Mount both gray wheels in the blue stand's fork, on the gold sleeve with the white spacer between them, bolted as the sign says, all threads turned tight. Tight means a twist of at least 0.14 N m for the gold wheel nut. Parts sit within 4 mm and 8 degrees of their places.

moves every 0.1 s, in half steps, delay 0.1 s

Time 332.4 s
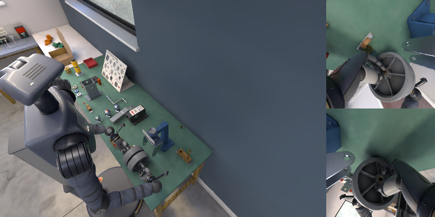C549 R460776362438489578493599508014t514529623i515572625m507545562r490543556l478542551e423725293 L441776384564500423480403483004t515463625i524444625m506444625r490460566l479461560e331720410

R498498508 L506498506
R498498508500502500500 L506498506
R500498510500504500500 L506498506
Re502498494 L506498506
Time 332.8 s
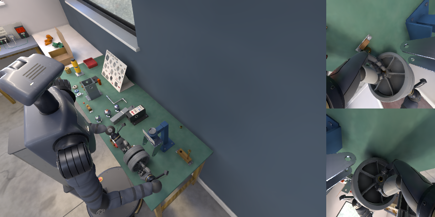C549 R461776363440490579494600508014t515529624i514572625m507545562r490543556l478542551e422725293 L442776385564500423480403483003t515462624i524444625m506444625r490460566l479461560e332720410

R498498508
hold
hold
Lt499502500
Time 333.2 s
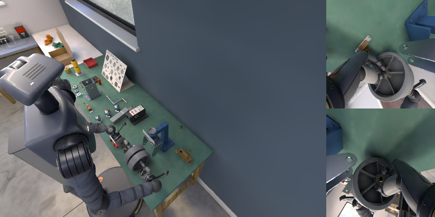C549 R461776363440490580494600507014t515529624i514572625m507545562r490543556l478542551e423725292 L442776386564500423480403483003t516461624i524444625m506444625r490460566l479461560e332721411

hold
hold
R498496504
R498496506 L502498500
R502496510 L504498504
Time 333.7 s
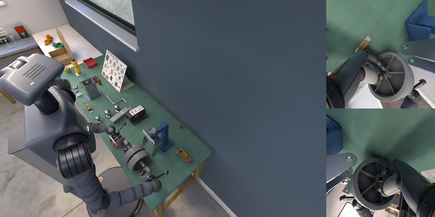C549 R461776363440490580494600507014t515529623i514572625m507545562r490543556l478542551e423725292 L442776386564500423480403483003t515462624i524444625m506444625r490460566l479461560e332721411

R506496512 L508498506t499502500
R508496514 L512500508t499502501
R510496516 L514500510t499502501
R512496516 L514498510t499502501i500499501
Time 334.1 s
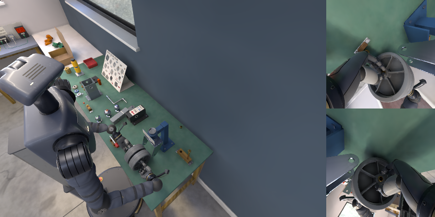C549 R463775365440490580494600507014t515530623i514572625m507545562r490543556l478542551e425725294 L444776388564500423480403483004t515463624i524444625m506444625r490460566l479461560e334721412

R512496516 L512498508
R506496512 L508498504
L504498500498500500500
Li500500499
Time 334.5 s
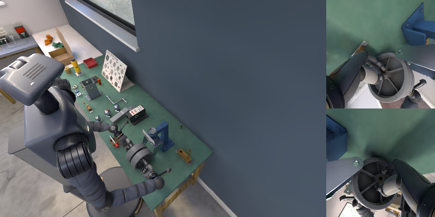C549 R465775367440490580494600507014t516530623i514572625m507545562r490543556l478542551e427725295 L446776390564500423480403483005t514464625i524444626m506444625r490460566l479461560e335722413

hold
Lt501500500
Le501498534
Le501494570
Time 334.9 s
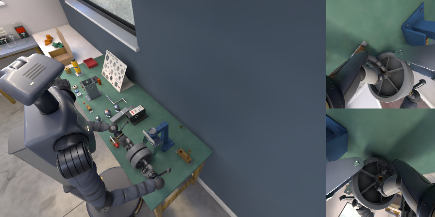C549 R465775367440490580494600507014t516530623i514572625m507545562r490543556l478542551e427725295 L446776390564500423480403484004t515463625i524444625m506444625r490460566l479461560e335722416

Le505490582
L500500498e511488580
Lt499500500e517486576
Le523486572
